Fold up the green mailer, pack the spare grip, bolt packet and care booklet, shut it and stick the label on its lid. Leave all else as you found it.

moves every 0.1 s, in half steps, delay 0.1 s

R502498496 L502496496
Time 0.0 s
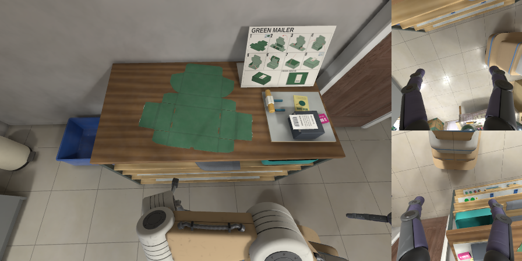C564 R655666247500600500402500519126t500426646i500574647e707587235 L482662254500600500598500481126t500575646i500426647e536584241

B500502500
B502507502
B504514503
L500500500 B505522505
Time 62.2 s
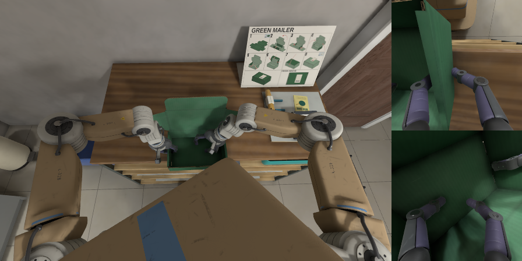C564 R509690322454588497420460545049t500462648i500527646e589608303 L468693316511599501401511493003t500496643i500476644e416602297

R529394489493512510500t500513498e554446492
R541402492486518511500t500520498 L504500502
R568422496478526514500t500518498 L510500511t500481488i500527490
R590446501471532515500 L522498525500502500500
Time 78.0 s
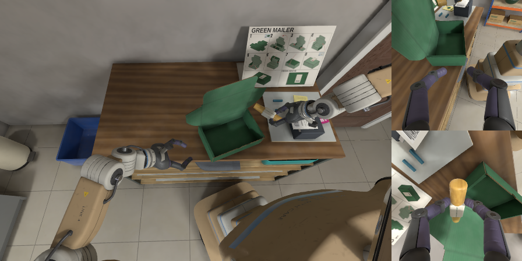C564 R581657343473590535445516418025t500480646i500522646e646571332 L492654303572562532541500409040t500529646i500472647e436606224

R396512473509440495500e428518509
R398514487509440495500e439524508
R398512502509440495500e445528506
R401516515509440495500e448528503
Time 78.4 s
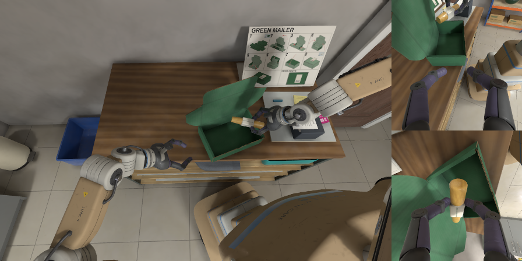C564 R559660338465589527484523404025t500480646i500522646e630574334 L492654303572562532541500409040t500529646i500472647e436606224

R408518520508442497500
R428528518507454499500
R465540510504476500500
R492536503
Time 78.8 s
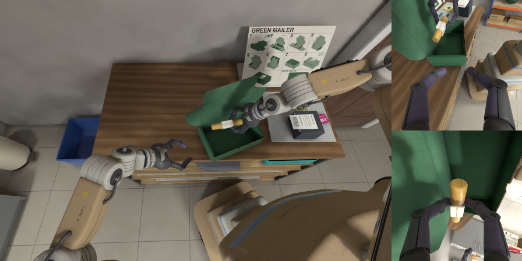C564 R540665340459590516523528407025t500480646i500522646e619580334 L492654303572562532541500409040t500529646i500472647e436606224

R504518502
hold
R504498502502500501500
hold
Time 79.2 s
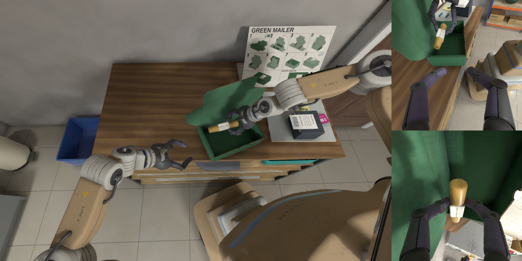C564 R538670341458590516526528408025t500480646i500522646e617584334 L492654303572562532541500409040t500529646i500472647e436606224

hold
hold
hold
R504496500
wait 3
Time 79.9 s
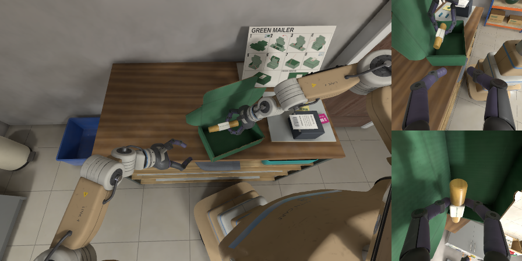C564 R538670341458589516527529408025t500480646i500522646e617583334 L492654303572562532541500409040t500529646i500472647e436606224

R503512497
R503530497
R503554497
R503570497
R506570496
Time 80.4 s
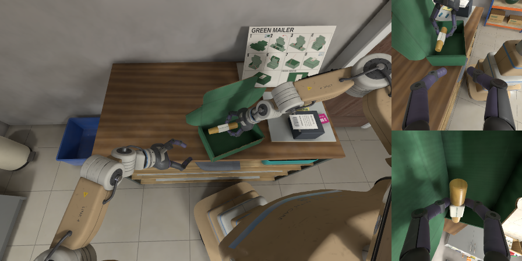C564 R538676341458589516526529408025t500480646i500522646e616588335 L492654303572562532541500409040t500529646i500472647e436606224

R505558498
R503540499e492530499
R503528499e490516498
R503512499e496510498
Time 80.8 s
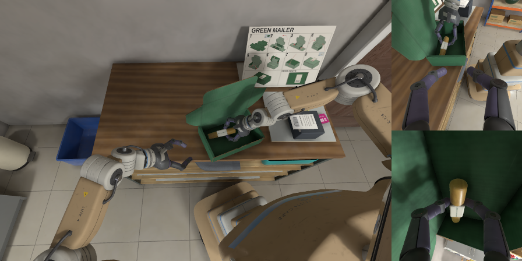C564 R539689341458590516527529408025t500480646i500522646e615597335 L492654303572562532541500409040t500529646i500472647e436606224

Re500508500
hold
hold
hold
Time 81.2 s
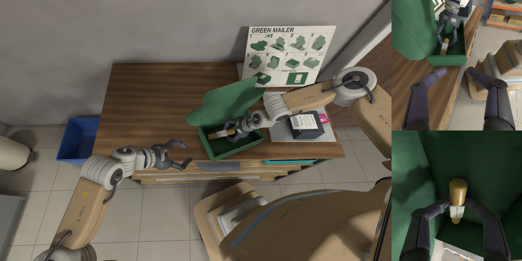C564 R539691341458589516526529408025t500480646i500522646e614598335 L492655303572562532541500409040t500529646i500472647e436606224

Rt500511496i500483494
Rt500504499i500494499
Rt500499500i500501500
Rt500497500i500503500
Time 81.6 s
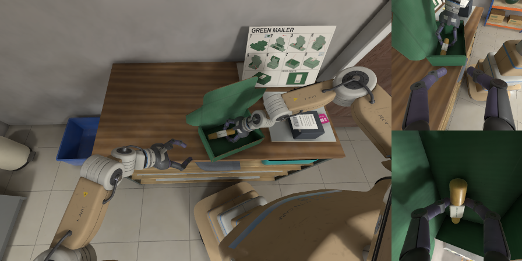C564 R539691341458589516526529408027t500479646i500522646e614598335 L492654303572562532541500409040t500529646i500472647e436606224

Rt500495500i500505500
Rt500482500i500517500
Rt500482500
Rt500487500i500512500
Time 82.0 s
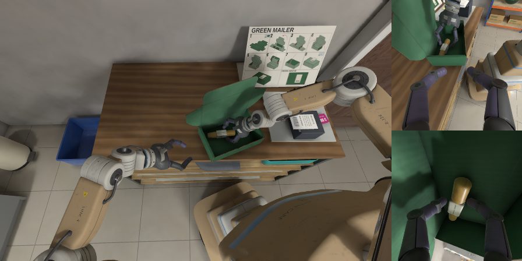C564 R539691341458589516526529408048t500467646i500532647e614598335 L492654303572562532541500409040t500529646i500472647e436606224

Rt500496500
Ri500501500
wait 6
R503494497
R502476495
R505456489
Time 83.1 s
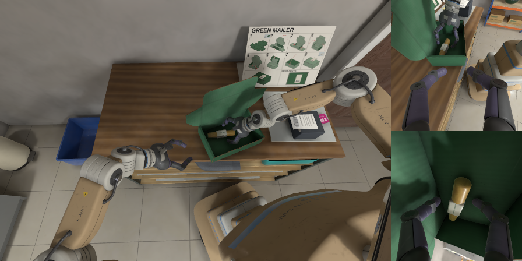C564 R539691341458589516526529408064t500459646i500540647e615598335 L492654303572562532541500409040t500529646i500472647e436606224

R509430480
R516412474500502500500e514436498
R528402471497508501500e520424494
R543404473496518500500e529430494
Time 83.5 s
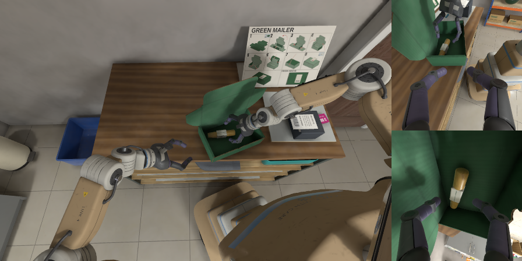C564 R540679337458589517526529408064t500459646i500540647e617589335 L492654303572562532541500409040t500529646i500472647e436606224

R566434486491536500500e541452497
R584470503487552499500
R595488512486560498500
R596494515486562498500
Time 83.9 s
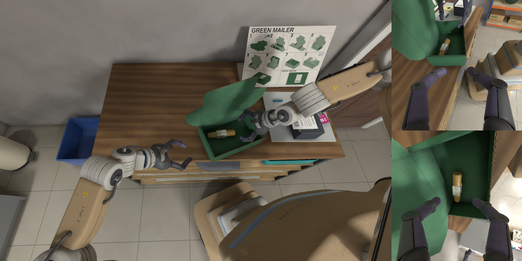C564 R552665335462590521504525403064t500459646i500540647e626578335 L492654303572562532541500409040t500529646i500472647e436606224

R596496515487564501500
R595496514487564501500
R592496515487562501500e546488495
R585496516487560499500
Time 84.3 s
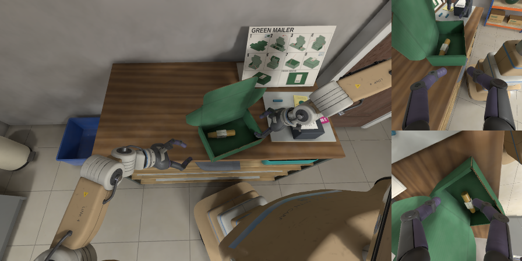C564 R572664338473592527460515409064t500459646i500540647e637576335 L492654303572562532541500409040t500529646i500472647e436606224

R577496515487562501500
R570496514488562501500
R566494514490564502500
R559494516492562503500
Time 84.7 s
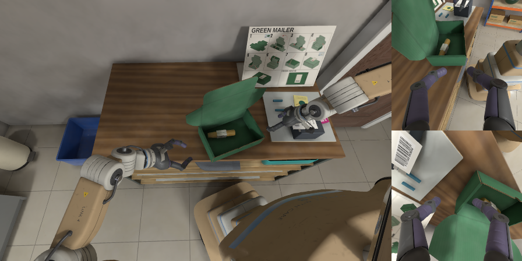C564 R588664342484595528425507434064t500459646i500540647e646575334 L492654303572562532541500409040t500529646i500472647e436606224

R557494515492562503500
R555494514492562503500e518484490
R555494514494562504500e517478488
R557496515494562504500e525488489
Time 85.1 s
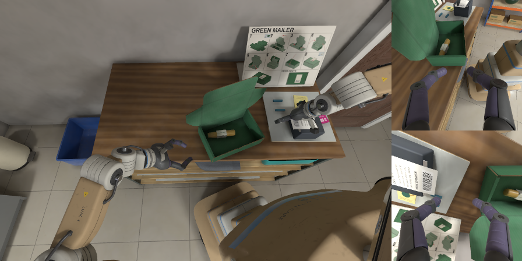C564 R600663345494596527404502473064t500459646i500540647e652573332 L492654303572562532541500409040t500529646i500472647e436606224

R561500516494562504500e530502492
R562500517494562504500
R565500516497562503500
R568504515497562503500
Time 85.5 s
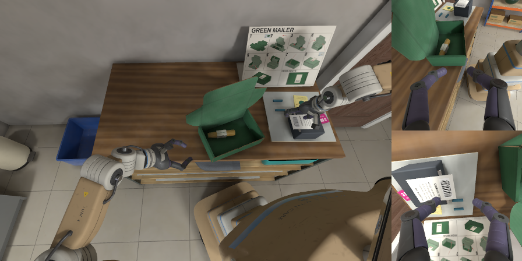C564 R613663349503597523402499518064t500459646i500540647e658572330 L492654303572562532541500409040t500529646i500472647e436606224

R570504516497562503500
R571506517495562502500
R571506517497562503500
R570506516497560503500e532512488
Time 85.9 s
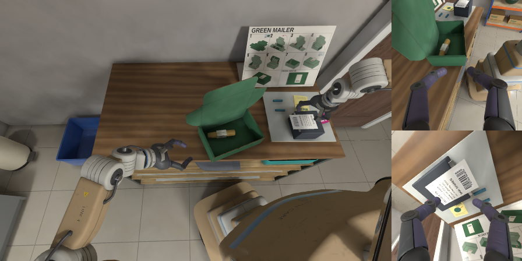C564 R627664353510598517420498559064t500459646i500540647e667576327 L492654303572562532541500409040t500529646i500472647e436606224

R570504516497562503500e527512488
R570504516497562503500e525514489
R564504514497556503500e522514490
R556502512497550501500
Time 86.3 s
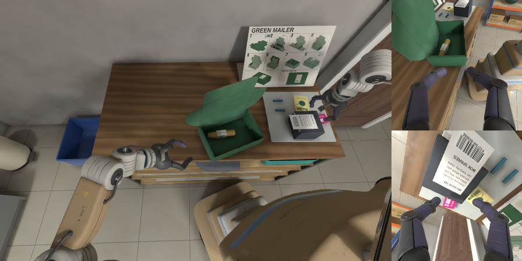C564 R642666356513599508453499588064t500459646i500540647e674579324 L492654303572562532541500409040t500529646i500472647e436606224

R536500508499532502500
R518498504500516500500
R506498501
hold
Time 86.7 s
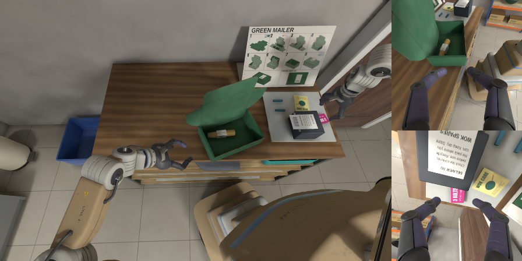C564 R650667358513599503477500597064t500459646i500540647e678581323 L492654303572562532541500409040t500529646i500472647e436606224

hold
hold
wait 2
R497496497
hold
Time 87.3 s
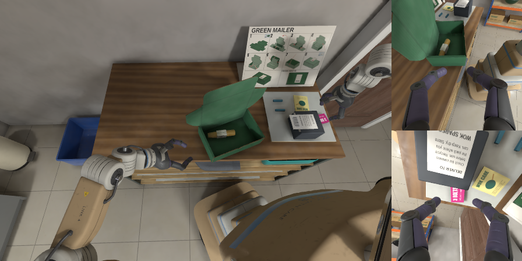C564 R650667358514599503477500597064t500459646i500540647e677581323 L492654303572562532541500409040t500529646i500472647e436606224

hold
hold
R511516500500498500500
R524538506500496500500
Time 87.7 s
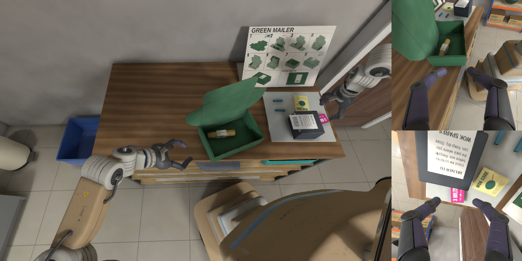C564 R650667358514599503477500597064t500459646i500540647e677581323 L492654303572562532541500409040t500529646i500472647e436606224

R536562512500494500500
R541576512500494500500
R533574509502494501500
R522562505
